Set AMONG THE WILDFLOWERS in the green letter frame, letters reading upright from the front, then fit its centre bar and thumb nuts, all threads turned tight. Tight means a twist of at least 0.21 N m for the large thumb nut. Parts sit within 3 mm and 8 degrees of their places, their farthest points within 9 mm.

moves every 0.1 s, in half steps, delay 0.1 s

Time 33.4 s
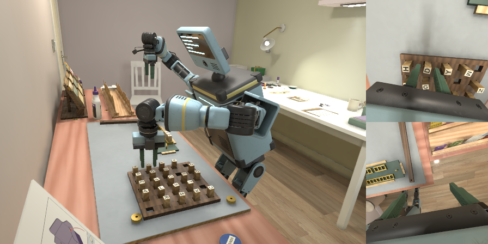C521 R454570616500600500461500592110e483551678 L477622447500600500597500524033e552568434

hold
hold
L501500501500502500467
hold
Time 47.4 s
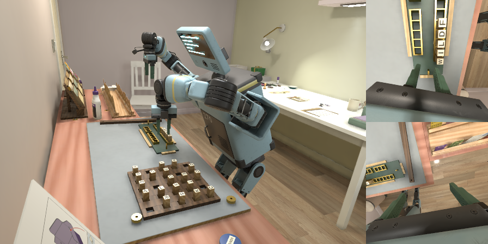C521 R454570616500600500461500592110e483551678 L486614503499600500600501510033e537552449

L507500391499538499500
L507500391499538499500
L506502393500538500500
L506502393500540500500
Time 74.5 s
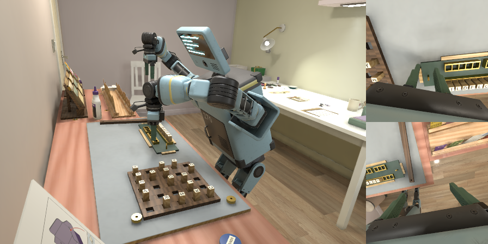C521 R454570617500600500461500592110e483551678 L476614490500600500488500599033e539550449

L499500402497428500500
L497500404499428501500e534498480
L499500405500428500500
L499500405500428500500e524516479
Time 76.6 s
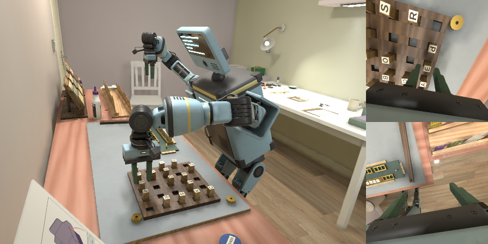C521 R454570617500600500461500592110e483551678 L475621419501600499407500462033e549563436

L500514500
hold
hold
L500496500
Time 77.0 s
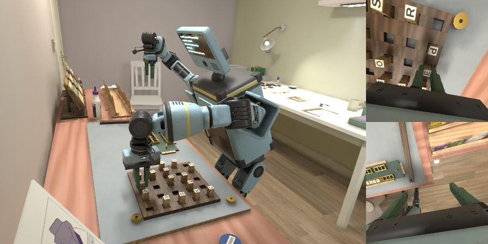C521 R454570616500600500461500592110e483551678 L475625419501600499407500462017e549564436

L500480500
L499458501
L499432507500504500500
L500416517500512500500
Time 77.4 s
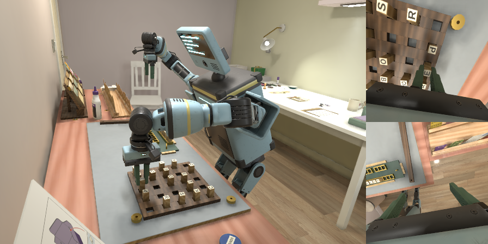C521 R454570616500600500461500592110e483551678 L475620419500600500407500462016e549563436

L500416540500524500500
L500430565501534499500
L500458588501548499500
L500482602500562500500e507478507
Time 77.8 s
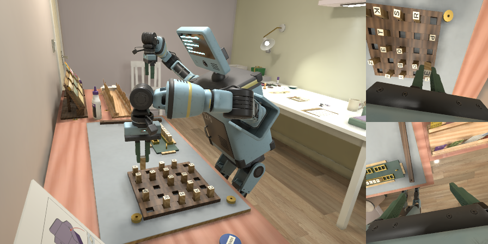C521 R454570616500600500461500592110e483551678 L475603427500600500402500478016e550555439

L500494607500570500500
L500496607501574499500
L500498607501574499500
L500498607501574499500
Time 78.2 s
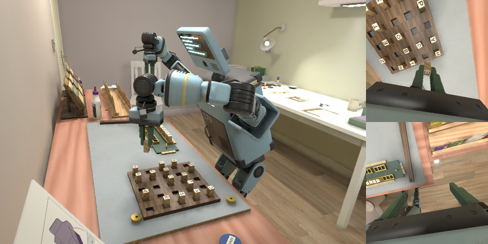C521 R454570616500600500461500592110e483551678 L475600450500600499404501529016e550552441

L500496607503576500500
L500496607501576501500e472488523
L499498606500576500500e467488527
L499496606500576500500e465490530
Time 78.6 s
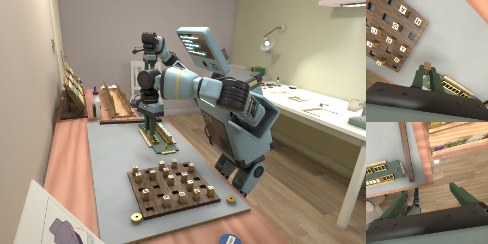C521 R454570616500600500461500592110e483551678 L475600474500600499436501577016e546550444

L500498607501574499500e460492534
L500498607501574499500
L500496607500576500500
L500496607501576501500
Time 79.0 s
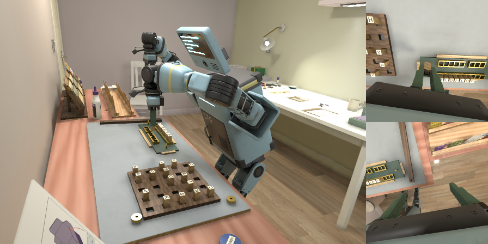C521 R454570616500600500461500592110e483551678 L475599497500600499488501599016e536548452

L500498607503576500500
L500498607501576499500
L499496606500574500500e452500565
L499496606501574501500e456498569
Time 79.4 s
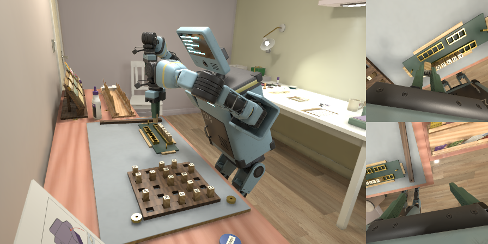C521 R454570616500600500461500592110e483551678 L475598521500600499545501589016e525549464

L501498606501568501500e459500572
L501504603500560500500
L500528591500548500500
L500550571501536501500
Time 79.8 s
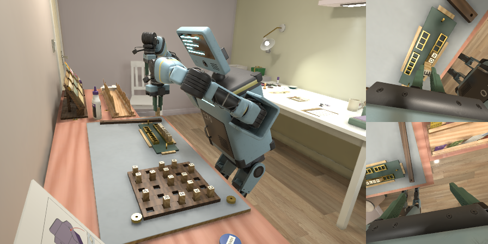C521 R454570616500600500461500592110e483551678 L475598544500600499583501555016e516549480

L500556537501522501500
L501552510500512500500
L499542499
L499534499
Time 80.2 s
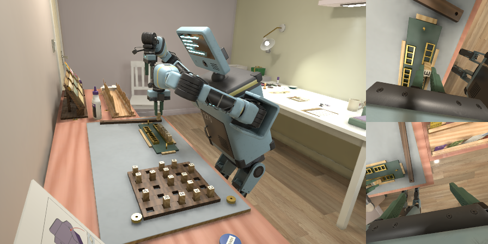C521 R454570617500600500461500592110e483551678 L475609553499600499592501538016e511555486

L500530500
L500528500
L500516500
hold
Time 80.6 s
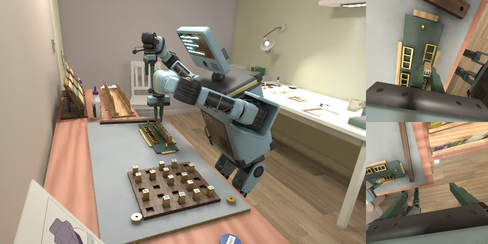C521 R454570617500600500461500592110e483551678 L475616553499600499593501538016e510558486

hold
L500512497
L500524497
L500528500
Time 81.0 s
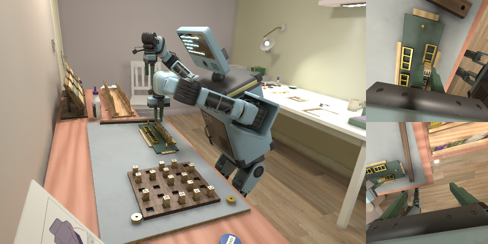C521 R454570617500600500461500592110e483551678 L475617553499600499592501538016e510559485

L500522500500500500517
hold
L500502500
hold
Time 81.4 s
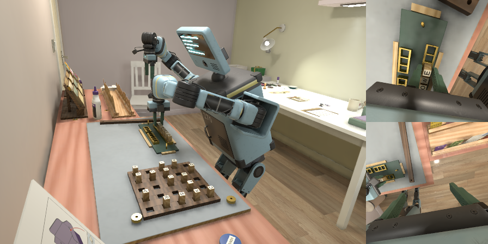C521 R454570616500600500461500592110e483551678 L475622553500600499592501538033e509561485

L500496500
L500478497
L501460490
L506460458500496500500e523472466
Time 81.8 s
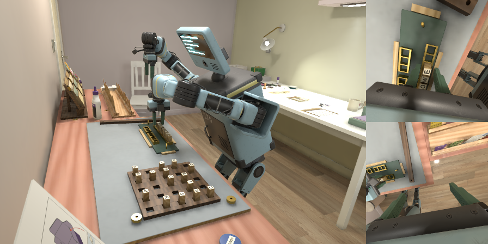C521 R454570616500600500461500592110e483551678 L475620553500600499592501538033e509561485

L510472422500490500500
L514486401500478500500
L516496394501468499500
L516500394500456500500
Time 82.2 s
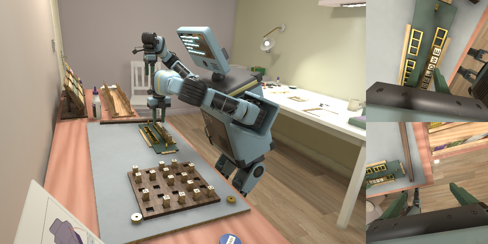C521 R454570616500600500461500592110e483551678 L477614539499600499589501546033e516556473

L514502395500444500500
L514502395499432499500
L514500395499426499500
L516500394500426500500e566494442
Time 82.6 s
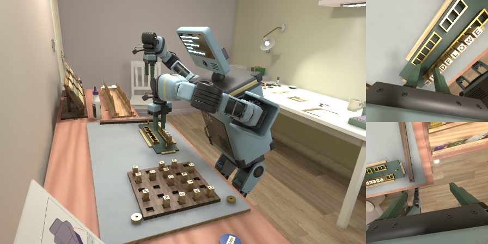C521 R454570617500600500461500592110e483551678 L480614515499600500563501578033e528557455

L514500393500426500500
L516500394500424500500
L514500395499424499500
L514502395499424499500
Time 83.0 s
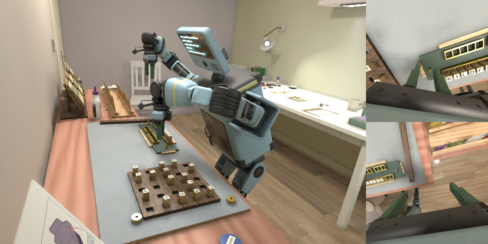C521 R454570616500600500461500592110e483551678 L484614492499600500510500599033e542557443

L513502394499424499500e561504467
L516500394500426500500
L516500394499426501500
L516502394499426499500
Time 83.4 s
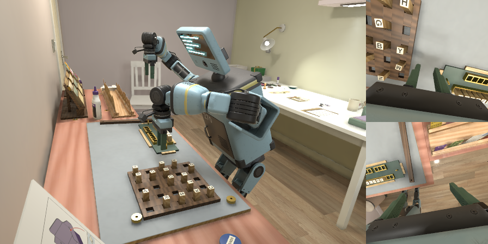C521 R454570616500600500461500592110e483551678 L487614469500600500454500589033e556559435

L514500395499424499500
L514500395499424501500
L514502395499426501500e533504490
L516502394499426499500
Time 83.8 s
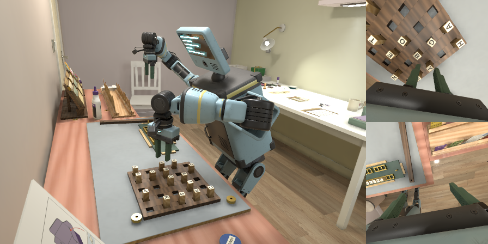C521 R454570616500600500461500592110e483551678 L490615449500600500417500555033e565562431

L516500394499426499500
L514502395500430500500
L514502395499438501500
L516504400499450499500
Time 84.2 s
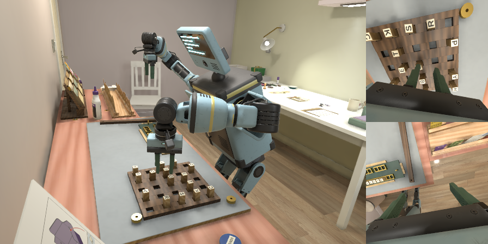C521 R454570616500600500461500592110e483551678 L493615423500600500400500496033e569564429

L514506407499460499500
L508510429497474500500
L506514455499486501500
L501510479499494501500
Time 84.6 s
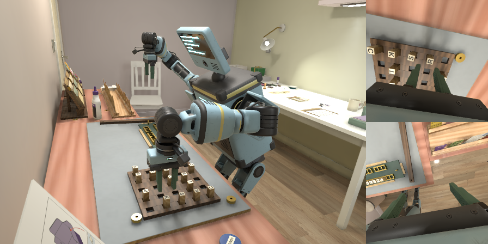C521 R454570616500600500461500592110e483551678 L496617403501600500406501465033e568566429

hold
hold
hold
L500516500
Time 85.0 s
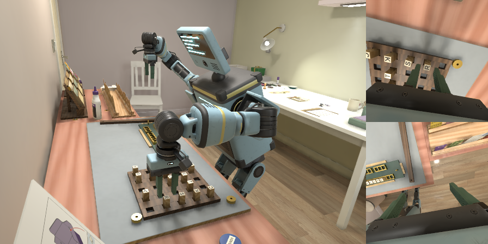C521 R454570617500600500461500592110e483551678 L496618400500600499407500462033e567567429

L500532500e499502499
L499534501e499504499
L499524501500500500467
hold
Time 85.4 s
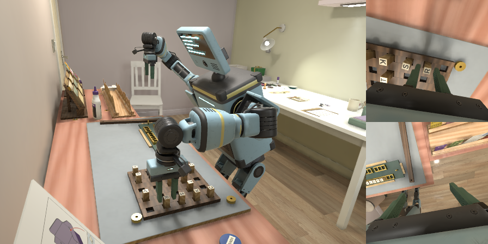C521 R454570616500600500461500592110e483551678 L496623400500600499407500462033e568568429

L500504500
L500500500
L500496500
L500480500
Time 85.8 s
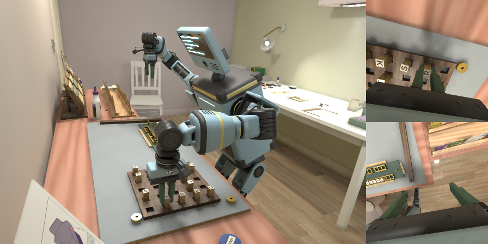C521 R454570616500600500461500592110e483551678 L496625401500600500407500462016e568568428

L499458501
L499432507500502500500
L499416516500506500500
L494416540500514500500
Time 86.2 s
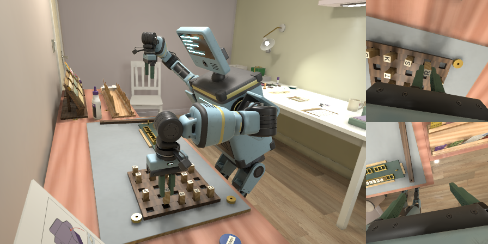C521 R454570616500600500461500592110e483551678 L496616401500600500407500463016e567566429

L490430566501522499500
L486458591501530499500
L484484600501536499500e507480507
L484496606500544500500
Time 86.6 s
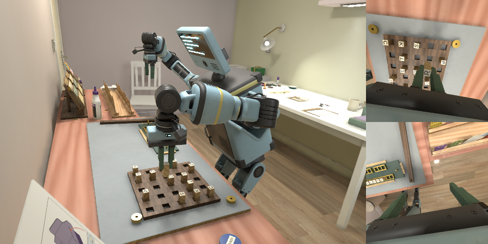C521 R454570617500600500461500592110e483551678 L494601414500600499403500478016e568560431

L483496607500550500500
L483498607501558499500
L483498607503566500500
L483498607503572500500
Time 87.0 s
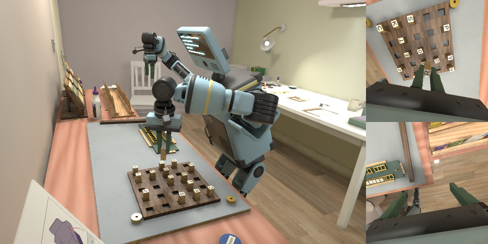C521 R454570616500600500461500592110e483551678 L491600438501600499401501516016e566557433

L483498607501574499500e466484517
L484498606500576500500e463482520
L484496606501576501500e459486521
L483498607503576500500e452488525
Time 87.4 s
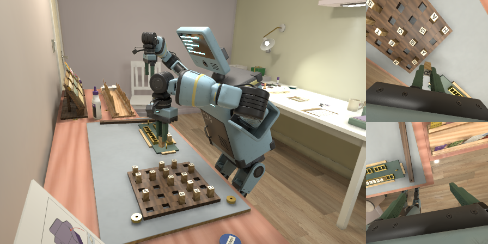C521 R454570616500600500461500592110e483551678 L488600458501600499420501560016e559554436

L483498607501576499500
L484498606500576500500
L484496606501576501500
L484498606501576501500
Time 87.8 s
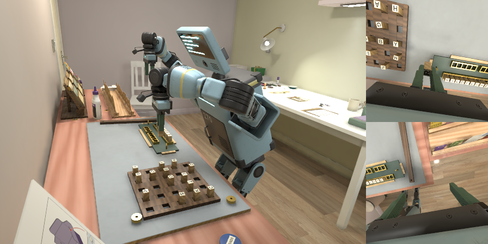C521 R454570616500600500461500592110e483551678 L484599484500600499474501597016e547551443

L484498606500576500500e439492550
L483498607500576500500e438492557
L483496607501576501500e439496561
L484498606503572500500e441500565
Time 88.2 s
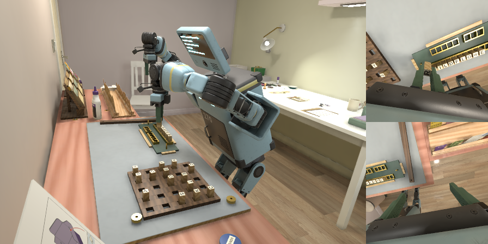C521 R454570616500600500461500592110e483551678 L481598508500600499532501595016e534550454

L484498606501566499500e443500571
L484496606500558500500
L484498606501552501500
L484500606501544501500
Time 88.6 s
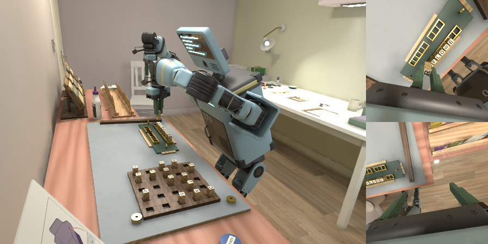C521 R454570616500600500461500592110e483551678 L477598531500600499574501567016e521550470

L484504603500536500500
L486526591500528500500
L490550572501520501500
L494556540501512501500
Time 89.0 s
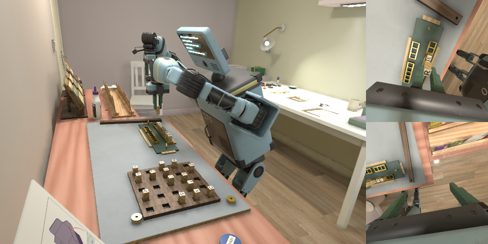C521 R454570617500600500461500592110e483551678 L474600553500600499590500544016e512552488

L497552511501506501500
L500544497
L500536497
L500530500
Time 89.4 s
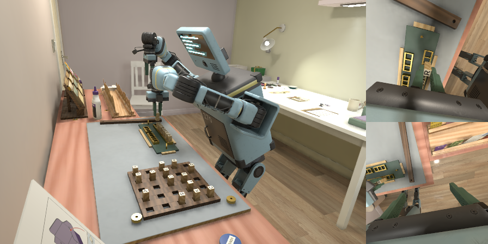C521 R454570616500600500461500592110e483551678 L473611558500600500592500538016e509558491

L500526500e499502501
L500516500
L500504500
hold
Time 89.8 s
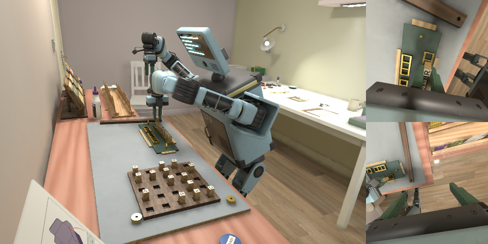C521 R454570617500600500461500592110e483552678 L473617559500600500592500538016e508559490

hold
L500510497
L500518497
L500520500
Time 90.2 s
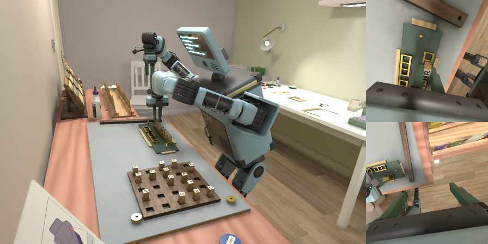C521 R454570617500600500461500592110e483551678 L473618558500600500592500538016e508560490

L500516500
L500514500
L500512500499500501517
hold
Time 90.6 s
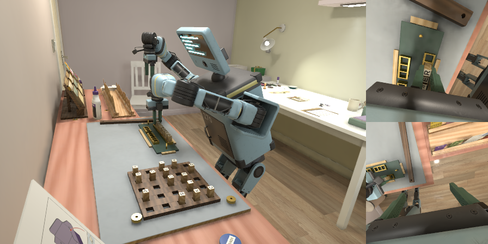C521 R454570616500600500461500592110e483551678 L473622558500600500592500538016e508561490

L500502500
hold
L500496500
L501478499
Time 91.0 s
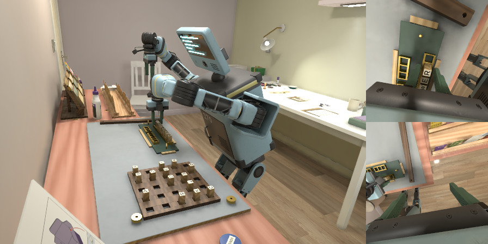C521 R454570616500600500461500592110e483551678 L473622558499600499592501538033e507562490

L501458490
L510460456500496500500
L518472422501492499500
L521486400501482499500
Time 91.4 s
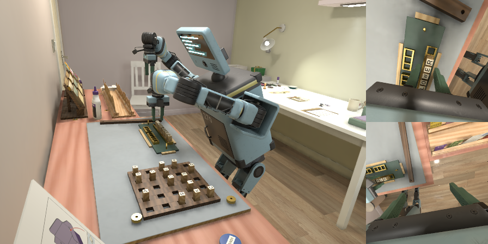C521 R454570617500600500461500592110e483551678 L475615552499600499592501540033e510558486

L524496394499472499500
L525502395499460499500
L525500395500450500500
L524500394500440500500e564494419
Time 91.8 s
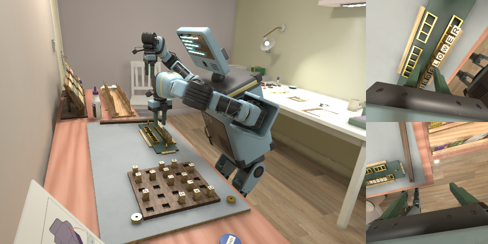C521 R454570617500600500461500592110e483551678 L480614529499600500579501561033e519557466

L524500394499432499500e564494431
L524502394499428499500e568496435
L523502395499426499500e571502438
L523500395500424500500e572502445
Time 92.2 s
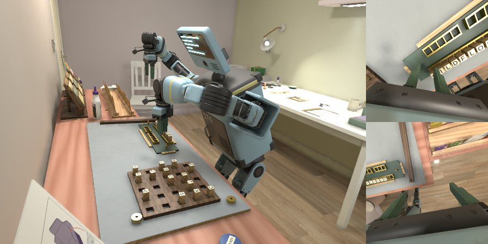C521 R454570616500600500461500592110e483551678 L485614506499600499538501592033e533557450

L524500394500422500500e575502450
L524500394500422500500
L525502395499424499500
L524500394499424499500
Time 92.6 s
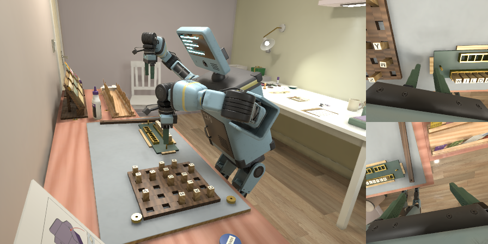C521 R454570616500600500461500592110e483551678 L490614483500600500480500598033e550558438

L523500395500424500500
L524502394500424500500e564514476
L524502394499424499500e558510482
L524500394499424499500
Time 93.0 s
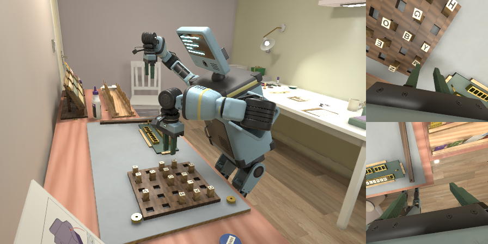C521 R454570616500600500461500592110e483551678 L496615459500600500429500571033e565562431

L524500397499424499500
L524502397497426500500
L524500394499428501500
L524500394500436500500
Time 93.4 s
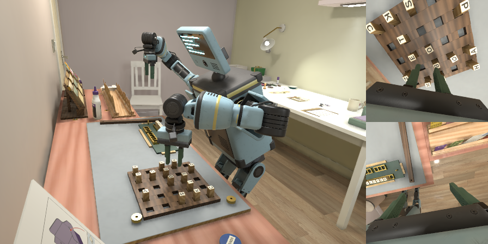C521 R454570616500600500461500592110e483551678 L501615436500600499402500521033e576565428

L525502395499446499500e523506497
L523504398497458500500
L521506405499466501500
L517512429500476500500
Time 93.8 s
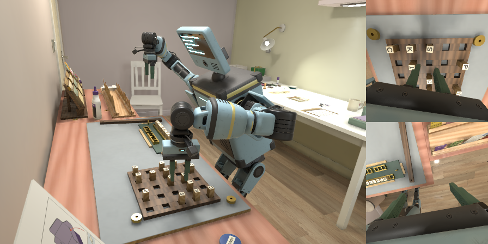C521 R454570617500600500461500592110e483551678 L506615414500600500402500482033e581568427

L510514453499488499500
L503508477497496500500
hold
L501500501500500500500
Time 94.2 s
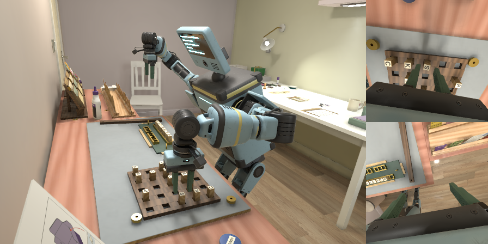C521 R454570616500600500461500592110e483551678 L508618405500600499404500473033e581570426

hold
L500504500
L499518501
L499532501
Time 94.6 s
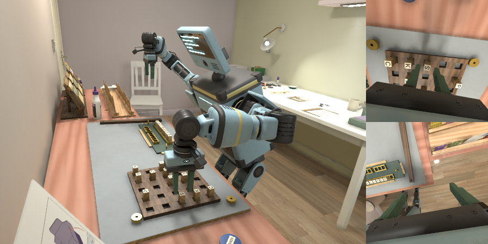C521 R454570616500600500461500592110e483551678 L508618405500600499404500473033e581570426

L500532500
L500524500500500500467
L501514501
hold
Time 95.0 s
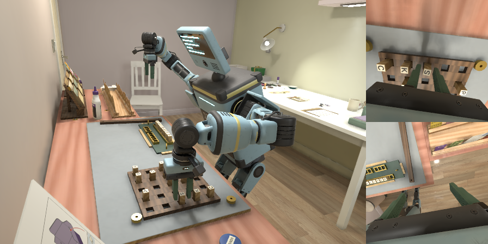C521 R454570616500600500461500592110e483551678 L508624405501600500404501473024e581572426

hold
L500496500
L500480500
L499458501
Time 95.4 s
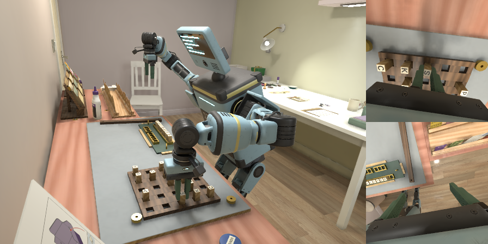C521 R454570616500600500461500592110e483551678 L508624405501600499404501473016e582572426

L497430506500502500500e496472507
L496412516500506500500e492466508
L489414542500512500500e490464510
L484432569500518500500
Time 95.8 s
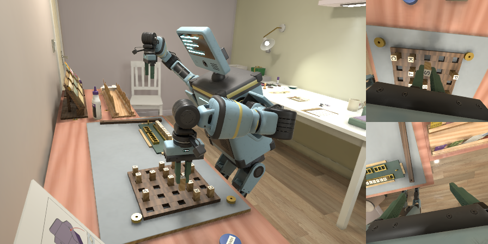C521 R454570616500600500461500592110e483551678 L507608408500600499403500476016e581567427

L479460589501526499500
L475484602501534499500
L473496606501542499500
L475498607501546501500e477482508
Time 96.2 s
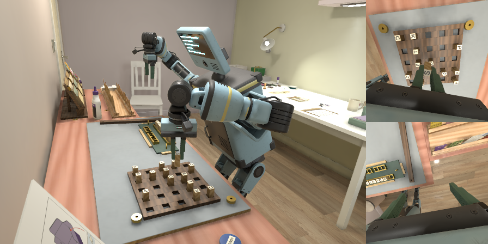C521 R454570616500600500461500592110e483551678 L503601428501600499400501498016e578562429

L475498607501554501500
L476496606500560500500
L475498607501568499500
L473498606503572500500
